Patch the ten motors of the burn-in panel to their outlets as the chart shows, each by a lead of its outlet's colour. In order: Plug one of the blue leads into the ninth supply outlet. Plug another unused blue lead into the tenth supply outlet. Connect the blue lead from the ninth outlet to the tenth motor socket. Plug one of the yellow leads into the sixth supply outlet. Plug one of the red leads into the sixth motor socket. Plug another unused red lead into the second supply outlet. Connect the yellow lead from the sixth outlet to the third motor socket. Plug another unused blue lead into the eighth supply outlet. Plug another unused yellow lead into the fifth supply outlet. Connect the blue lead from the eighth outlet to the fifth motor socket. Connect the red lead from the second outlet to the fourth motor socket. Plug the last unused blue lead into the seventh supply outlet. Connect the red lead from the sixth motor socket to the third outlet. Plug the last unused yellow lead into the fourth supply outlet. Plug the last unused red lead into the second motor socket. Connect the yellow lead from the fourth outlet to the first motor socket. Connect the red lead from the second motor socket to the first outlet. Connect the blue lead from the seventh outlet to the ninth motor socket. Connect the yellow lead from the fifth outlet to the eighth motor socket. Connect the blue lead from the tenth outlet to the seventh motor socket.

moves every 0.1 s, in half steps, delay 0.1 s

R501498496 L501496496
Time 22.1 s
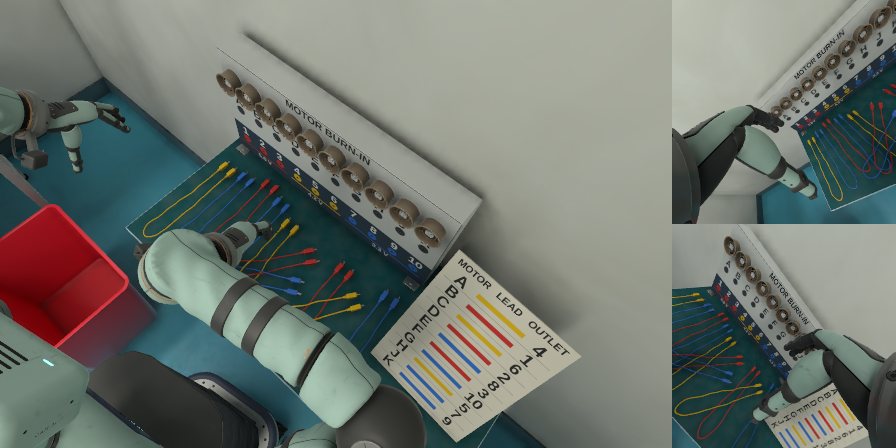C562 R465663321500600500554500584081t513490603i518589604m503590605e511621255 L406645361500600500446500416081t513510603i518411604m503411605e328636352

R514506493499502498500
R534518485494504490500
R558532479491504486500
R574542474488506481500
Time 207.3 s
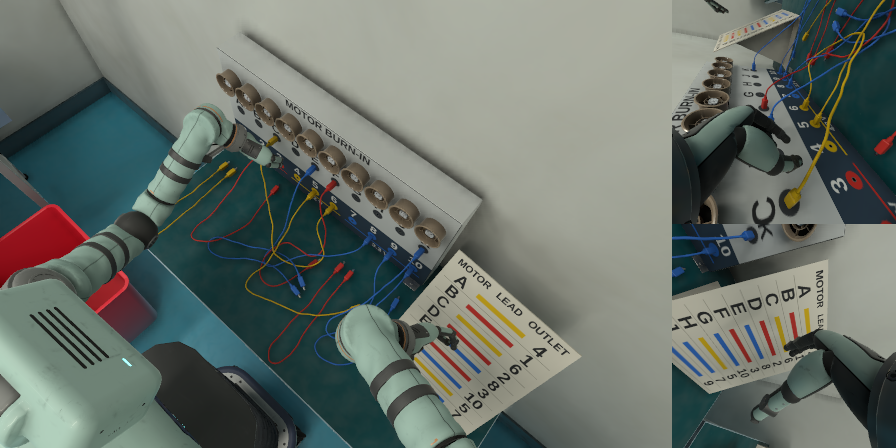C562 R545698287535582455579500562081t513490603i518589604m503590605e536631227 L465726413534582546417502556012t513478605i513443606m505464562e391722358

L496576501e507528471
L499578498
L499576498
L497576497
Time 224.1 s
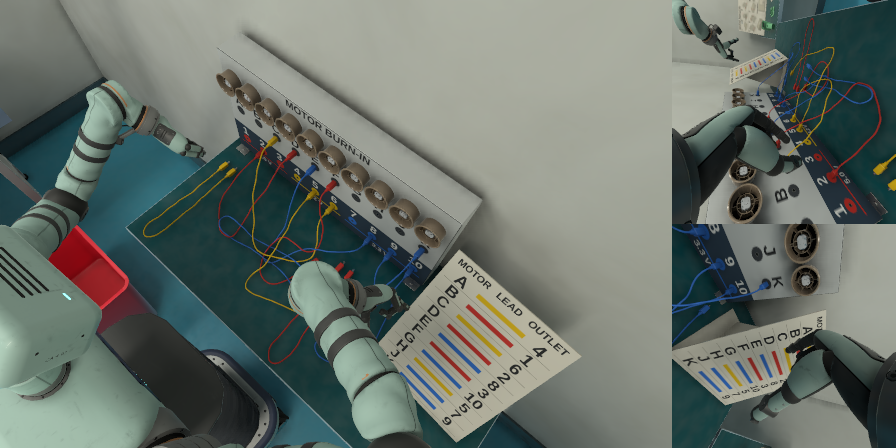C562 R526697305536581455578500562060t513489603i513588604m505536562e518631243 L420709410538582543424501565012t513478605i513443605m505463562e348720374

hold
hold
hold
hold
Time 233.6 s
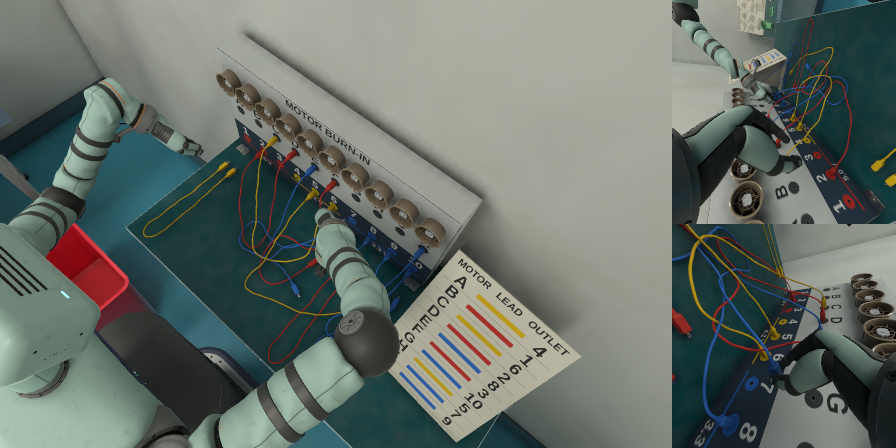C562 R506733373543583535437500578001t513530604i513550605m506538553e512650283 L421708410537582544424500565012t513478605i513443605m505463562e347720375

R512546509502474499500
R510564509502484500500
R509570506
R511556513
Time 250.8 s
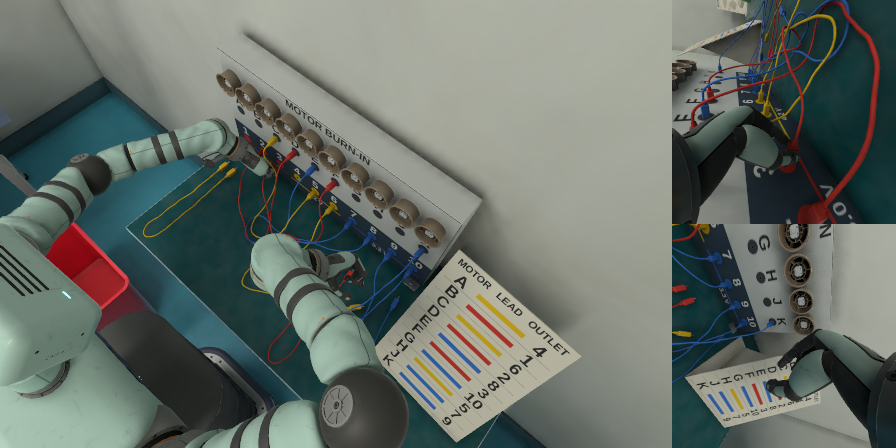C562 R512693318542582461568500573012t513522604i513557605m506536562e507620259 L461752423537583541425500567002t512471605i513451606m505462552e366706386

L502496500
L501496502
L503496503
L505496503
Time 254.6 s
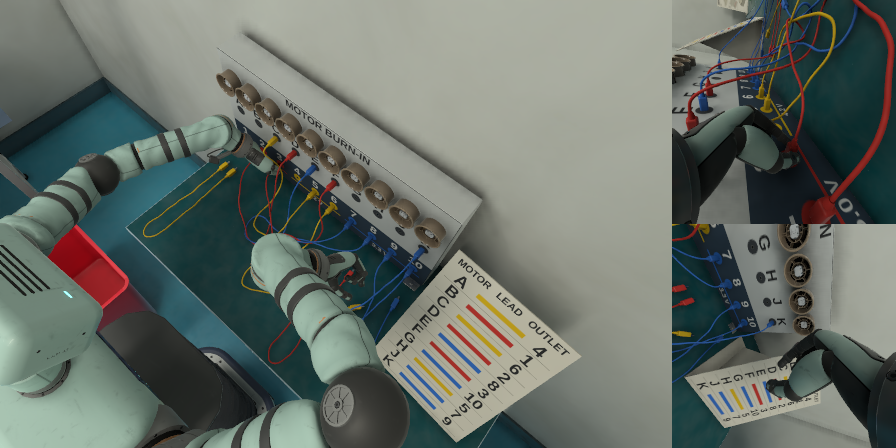C562 R512693318542582461568500573012t513522604i513557605m506536562e507620259 L463752426536584541425500566007t512475605i513447605m506463559e370705386

Lt500501500
L499494498t500499500i500501500
L492480492m500500502
L481468485
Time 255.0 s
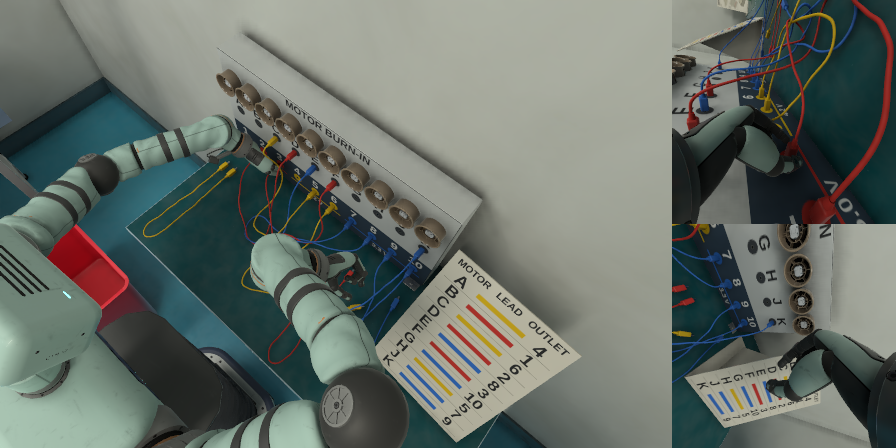C562 R512693318542582461568500573012t513522604i513557605m506536562e507620259 L463752425536584541425500566013t513479605i513443605m506463561e370705386

L460466488
L439474496
L422492506500502498500
L415512513
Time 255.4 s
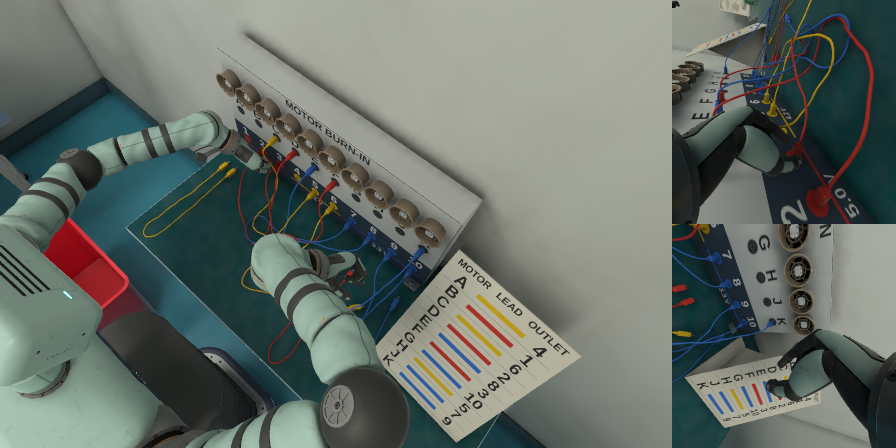C562 R512693318542582461568500573012t513522604i513557605m506536562e507620259 L455746424536584542425499566012t513478604i513443605m506464562e359703387

L414522517500502498500
L416526517502502499500
L429536514502502499500
L444546511500500498500
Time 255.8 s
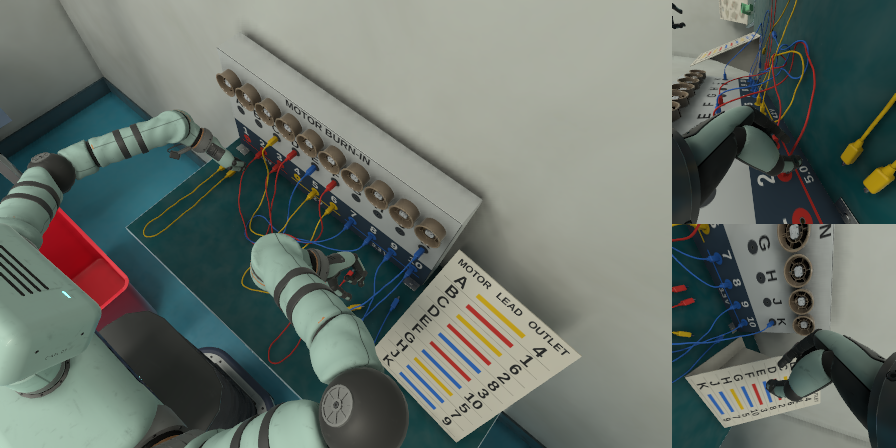C562 R512693318542582461568500573012t513522604i513557605m506536562e507620259 L436751428538582542426500567012t513478604i513443605m506464562e345705385

L468546505
L490538500
L499520498502500500500
L501504496
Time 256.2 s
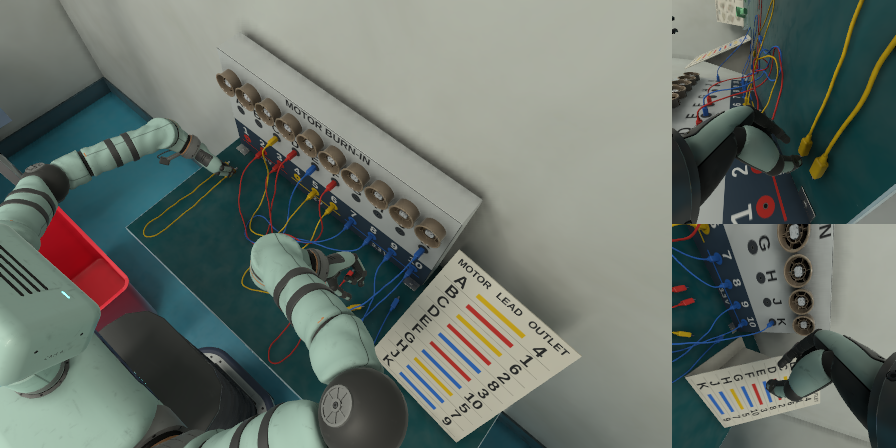C562 R512693318542582461568500573012t513522604i513557605m506536562e507620259 L428761430539582542426500567012t513478604i513443605m506464562e342710381

hold
hold
L500504498
L500512498
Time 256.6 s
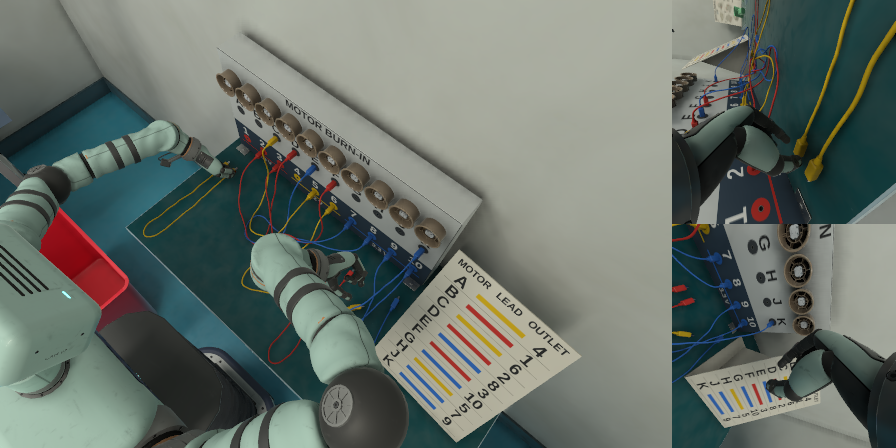C562 R512693318542582461568500573012t513522604i513557605m506536562e507620259 L428762430539582543426500567012t513478604i513443605m506464562e342710381

L501514496500498500500
L501512496
L499506498
L499500498
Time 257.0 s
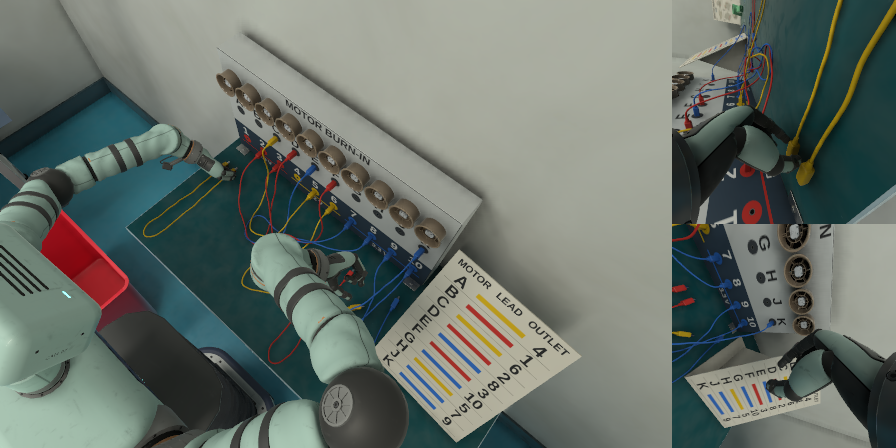C562 R512693318542582461568500573012t513522604i513557605m506536562e507620259 L428765429539582543426500567012t513478604i513443605m506464562e343712380

Le503494505
hold
hold
hold
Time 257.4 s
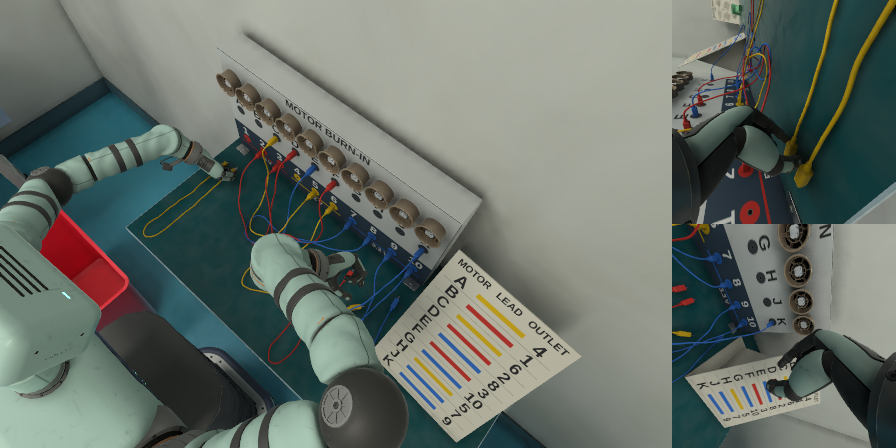C562 R512693318542582461568500573012t513522604i513557605m506536562e507620259 L428766429538582543426500567012t512478604i513443605m506464562e343711381

L500496498t501497500i500502500
L500494498t500495500i500505500
hold
Lt500496500i500505500
Lt500496500i500505500
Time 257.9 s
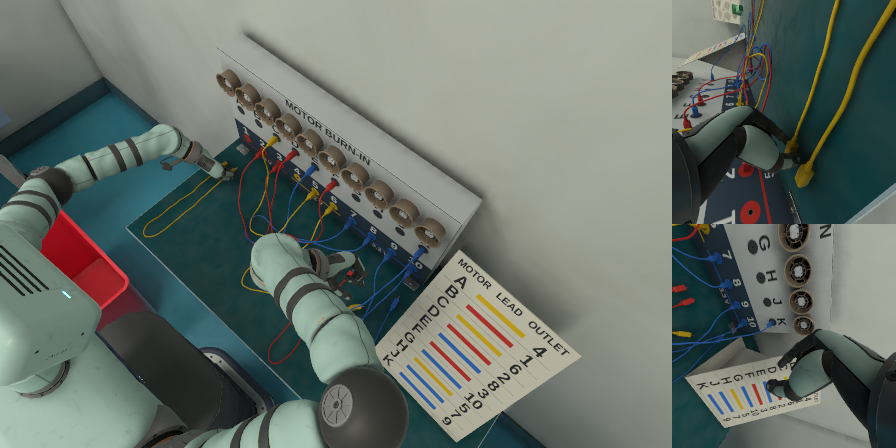C562 R512693318542582461568500573012t513522604i513557605m506536562e507620259 L428766430538582543426500567006t513474604i513447605m506464562e343711381

Lt500496500i501505500
Lt500498499i500503499
Lt501492497i502508497m500500498
L499494498t502485494i503514494m500500497
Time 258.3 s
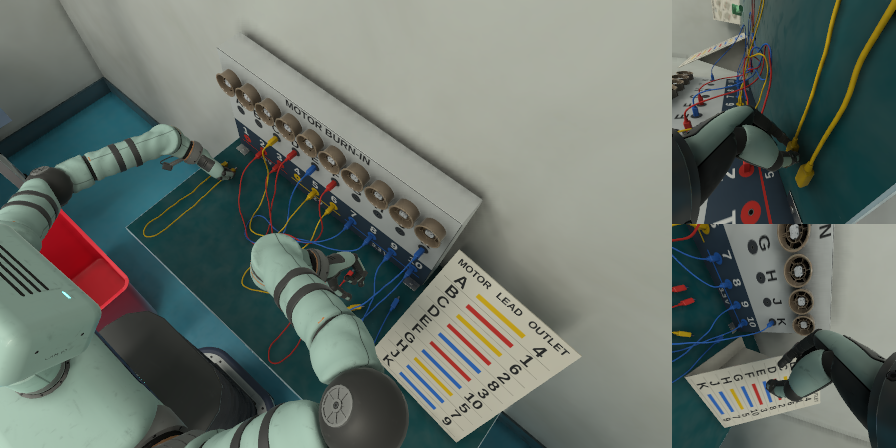C562 R512693318542582461568500573012t513522604i513557605m506536562e507620259 L428765429538582543426500567003t513472605i513450606m506463562e343711381

L499472498t503478491i504520491
L500448498i503521490m500500497
L501424496m500500497
L502410490
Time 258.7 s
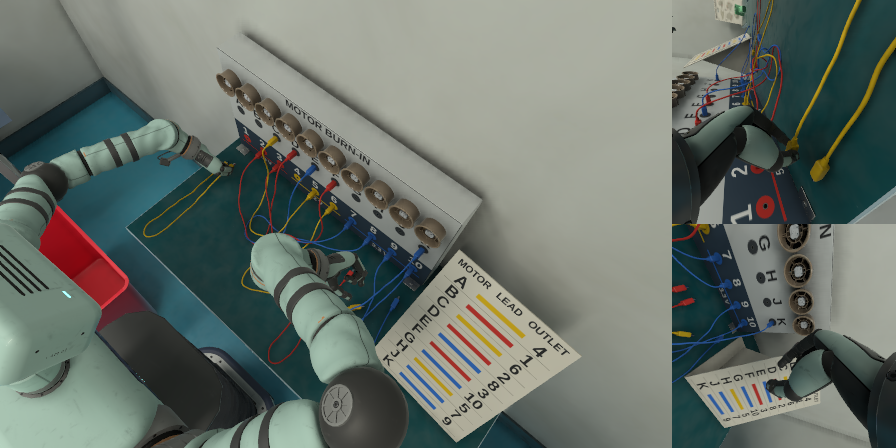C562 R512693318542582461568500573012t513522604i513557605m506536562e507620259 L428758430538582543425500567001t513471604i514451605m506463559e341709382

L510422465m500500497
L521442439
L536466424
L551486422m500500498
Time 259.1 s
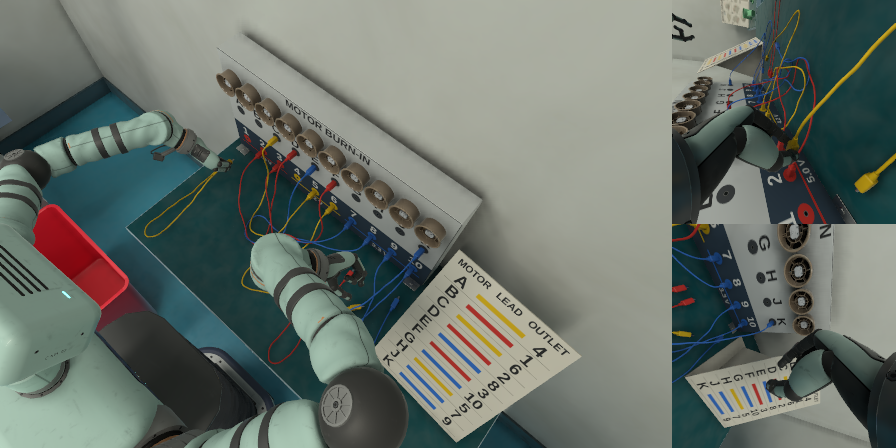C562 R512693318542582461568500573012t513522604i513557605m506536562e507620259 L431743421538582543425499566001t513470604i514451605m506463555e336700384

L570496440
L583498462
L592498483m500499499
L594500495500498500500
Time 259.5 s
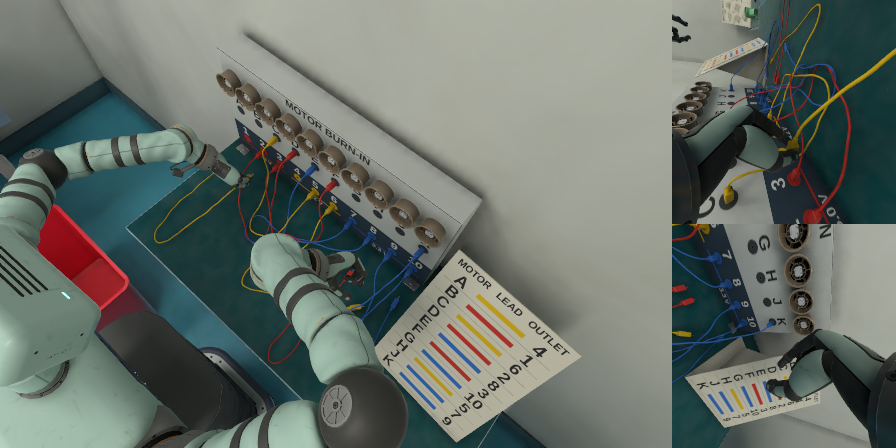C562 R512693318542582461568500573012t513522604i513557605m506536562e507620259 L448743410538582543425500567001t513470604i514451605m506463554e343702386

L576518500
L557534501
L549530503
L544520506
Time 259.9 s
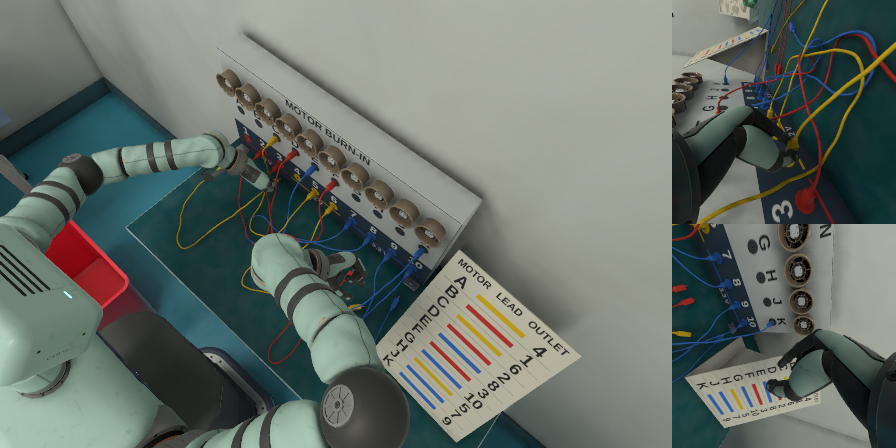C562 R512693318542582461568500573012t513522604i513557605m506536562e507620259 L464749410538582543425500566001t513470604i514451605m506462553e361706386

L542514506
L534510504
L518502502
L504498499
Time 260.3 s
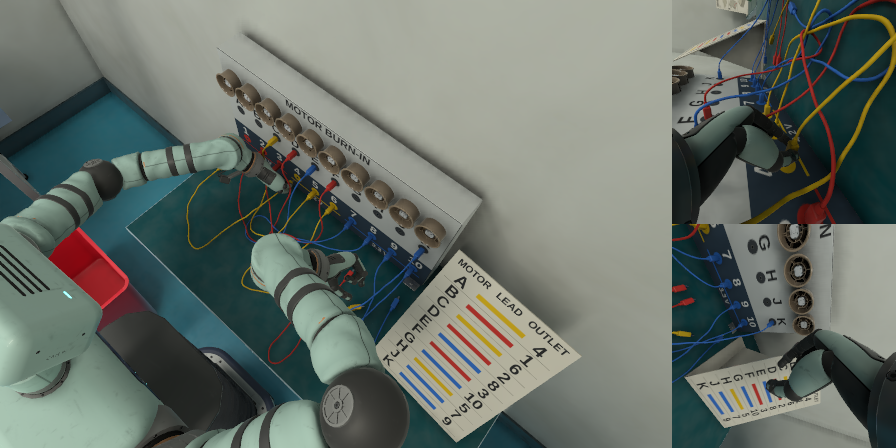C562 R512693318542582461568500573012t513522604i513557605m506536562e507620259 L472752411538582543425500566001t513470604i514451605m506462553e371708384

hold
hold
hold
hold
L502496500500498500500
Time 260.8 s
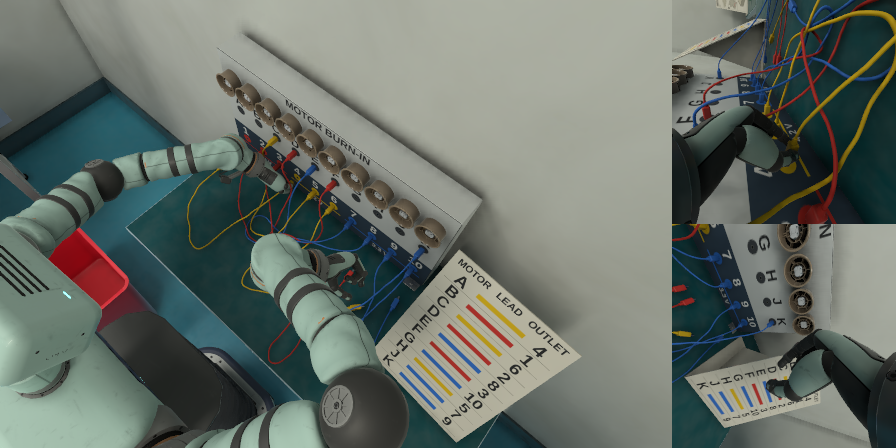C562 R512693318542582461568500573012t513522604i513557605m506536562e507620259 L473752411538582543425500566001t513470604i514451605m506462553e372708384

L503496503502494499500
L505498503502492499500
L504498501500494498500
L506496501
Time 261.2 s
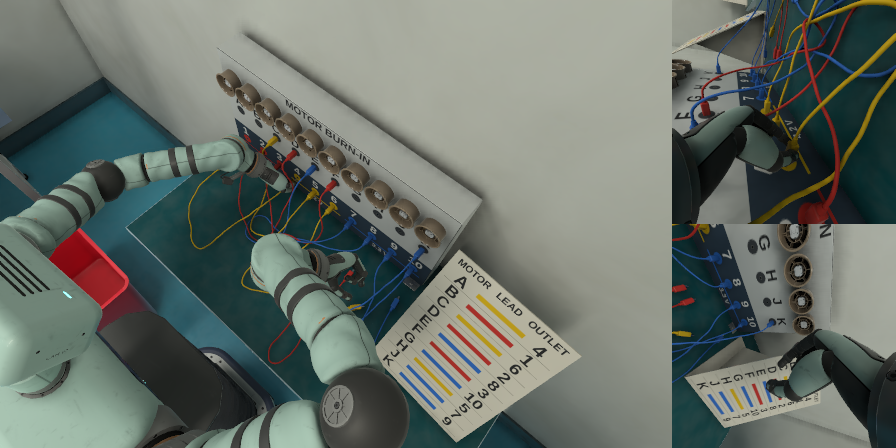C562 R512693318542582461568500573012t513522604i513557605m506536562e507620259 L474752412537581545422500563001t513470604i514451605m506462553e373708384

L505496503
L505496505
L505496505
hold
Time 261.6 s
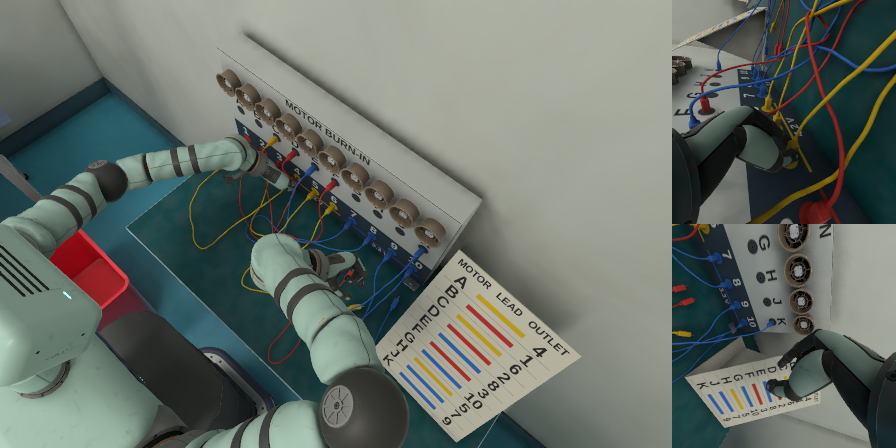C562 R512693318542582461568500573012t513522604i513557605m506536562e507620259 L475752414537581545422500562001t513470604i515451605m506462553e374708384

hold
hold
L501500504t503474488i504525487
L503500507t503473487i504526486m500500499
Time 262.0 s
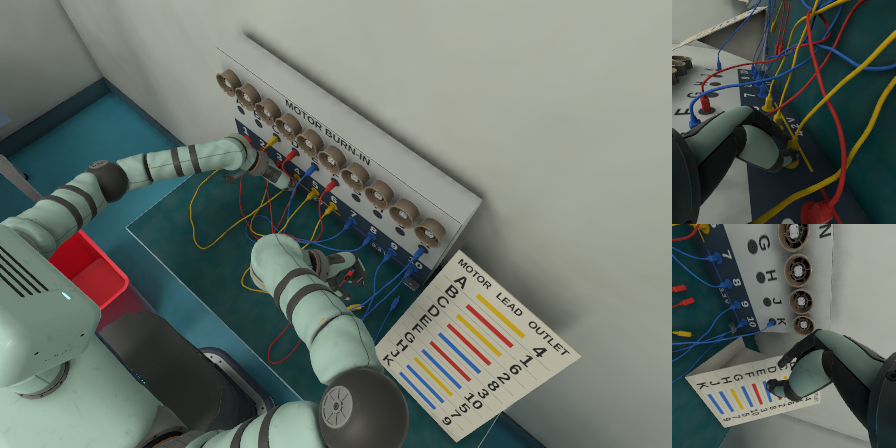C562 R512693318542582461568500573012t513522604i513557605m506536562e507620259 L475752414537581545422500563001t514470604i515451605m506462553e375708384

L502498509
L502498509i505527486
hold
hold
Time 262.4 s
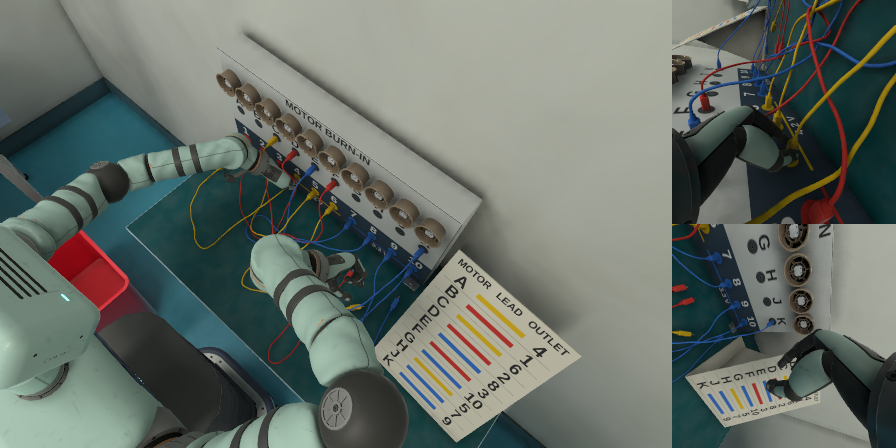C562 R512693318542582461568499573012t513522604i513557605m506536562e507620259 L475752414537581545422501563001t514470604i514451605m506462552e376708383

L504500511
L507500514
L508500516502498500500
L507500514
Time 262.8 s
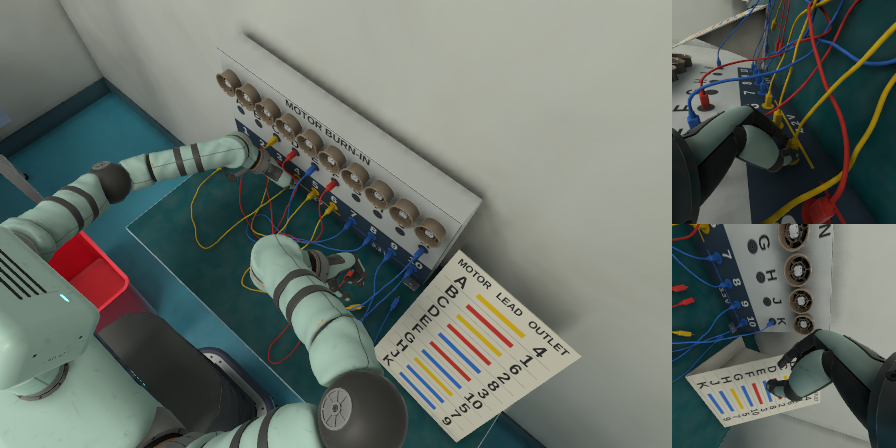C562 R512693318542582461568499573012t513522604i513557605m506536562e507620259 L476752415537581545422501563001t514470604i514451605m506462552e377708383

hold
L504500511
L499498504
L493496494
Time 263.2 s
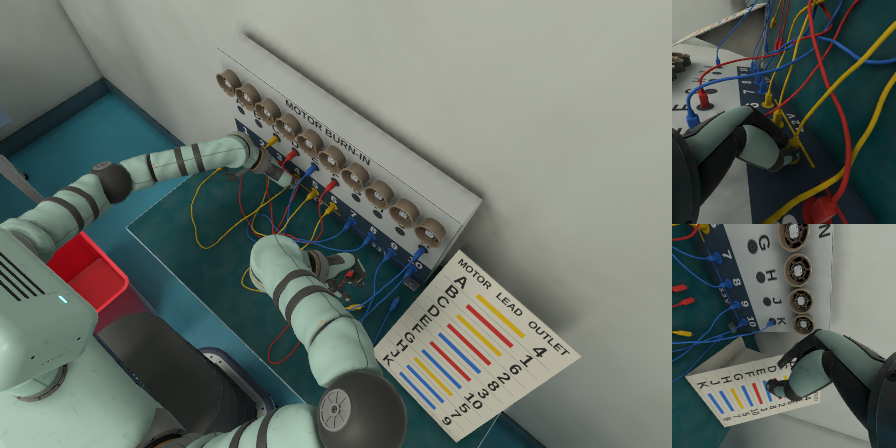C562 R512693318542582461568499573012t513522604i513557605m506536562e507620259 L476752415537581546422500562001t515470604i514451605m506462552e378708383

L495496495
L497496497
hold
hold
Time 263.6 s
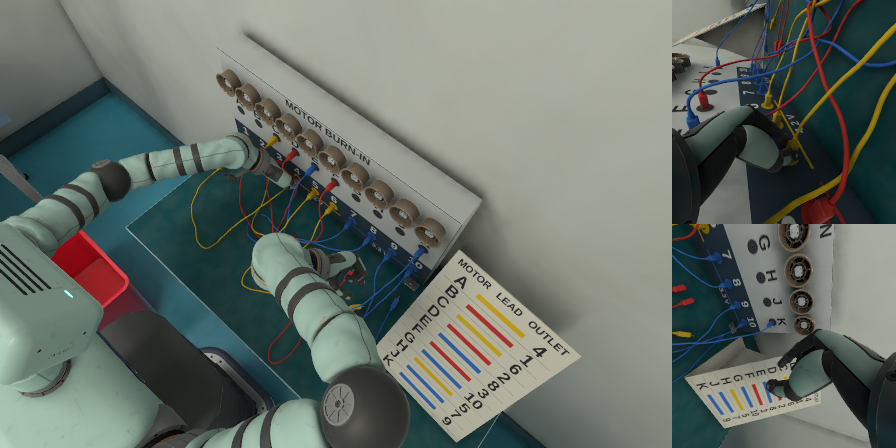C562 R512693318542582461568500573012t513522604i513557605m506536562e507620259 L476752415537581546422500562001t513470604i513451605m506462552e376708384

Lt503474488
Lt502481492i504520490m500500502
Lt501496498i501505497m500501504
Lt500507501i500494500m499501508
Lt500508501i500493501m500501505
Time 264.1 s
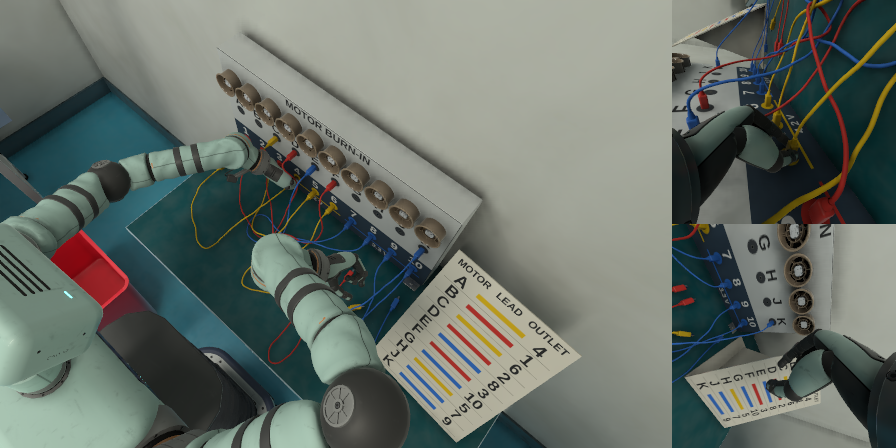C562 R512693318542582461568500573012t513522604i513557605m506536562e507620259 L476752415536581546422500562002t513471604i513449605m506463555e376708384

Lt500509501i499493501
Lt500504500i499497500m500500502
Lt500501500
L497494495
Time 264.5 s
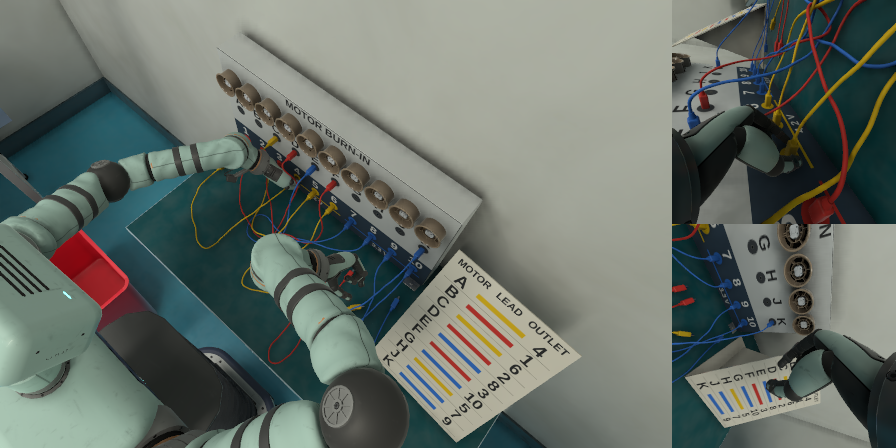C562 R512693318542582461568500573012t513522604i513557605m506536562e507620259 L476752415536581546422500562013t513479604i513443605m506464560e376708384

L489480487m500500502
L476464482e468482513
L449464482
L425474478i500501500
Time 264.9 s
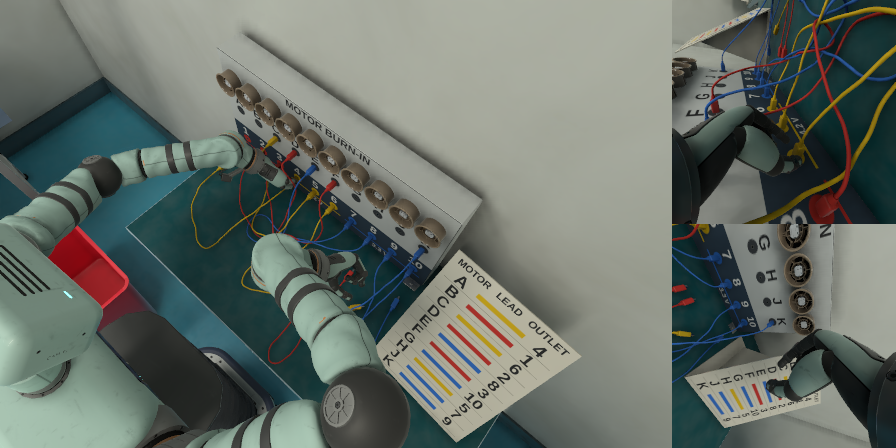C562 R512693318542582461568500573012t513522604i513557605m506536562e507620259 L472747413536581546421500562012t513478605i512443605m505464562e371706385

L422486455
L430496430498502501500
L457500412
L492500404
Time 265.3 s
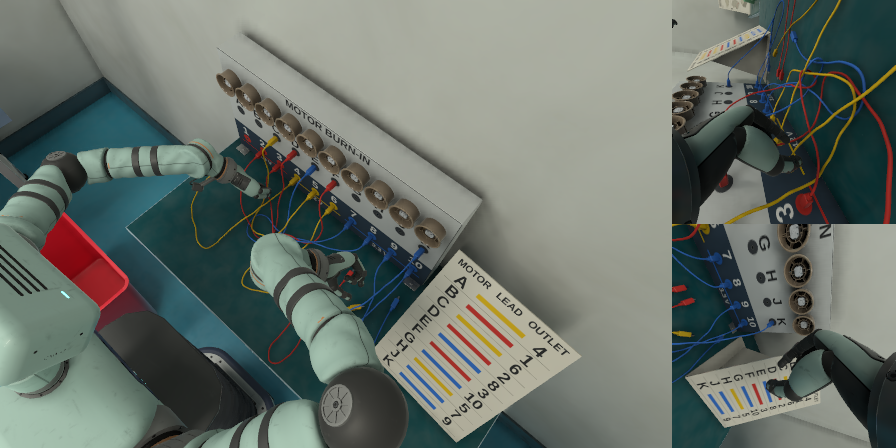C562 R512693318542582461568500573012t513522604i513557605m506536562e507620259 L456745401536581546422500562012t513478605i513443605m506464562e353704386

L535500414498502501500
L571500426
L585496436500502500500
L589496437500504500500
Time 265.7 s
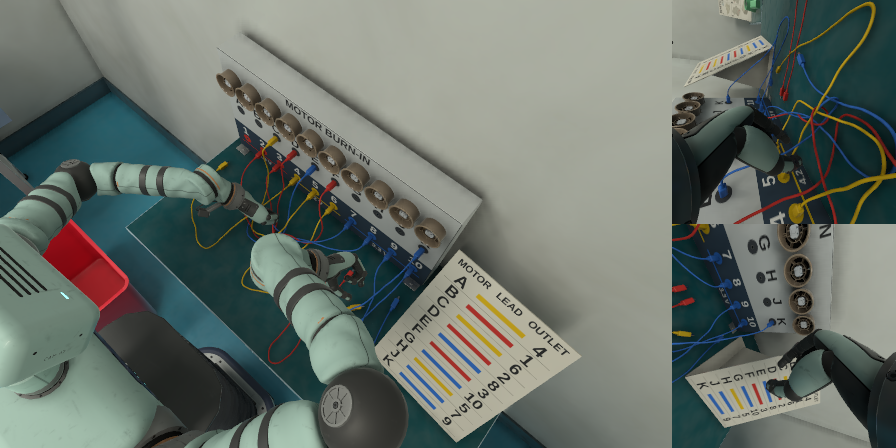C562 R512693318542582461568500573012t513522604i513557605m506536562e507620259 L466746384536582545422500563012t513478605i513443605m506464562e358709384

L588496439
L587496438500502500500
L587496438
L588496439500502498500
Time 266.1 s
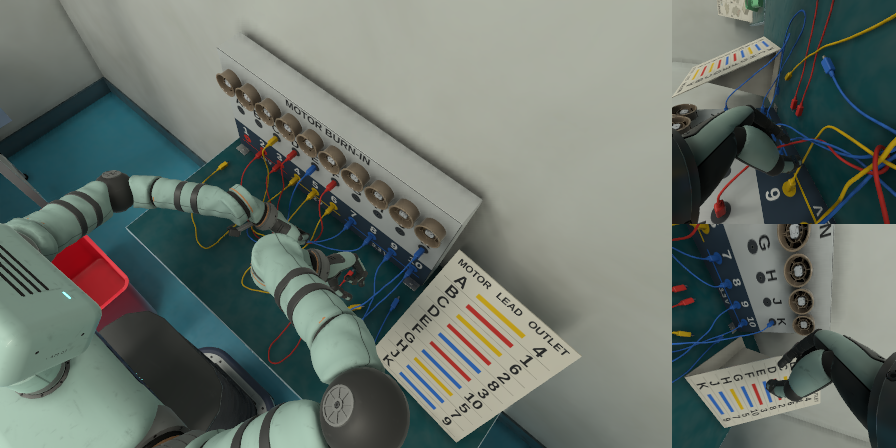C562 R512693318542582461568500573012t513522604i513557605m506536562e507620259 L485746370536582544423500564012t513478605i513443605m506464562e379713380

L586502440500504498500
L581512445
L559538460
L533560475
